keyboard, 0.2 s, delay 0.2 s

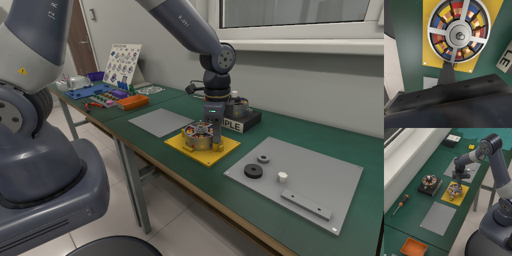R 57 291 501, 0 100 0, 30 0 95, 0. Base. Camera 343, -2 45 89, 100 6 0

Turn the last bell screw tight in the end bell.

> w1 e8
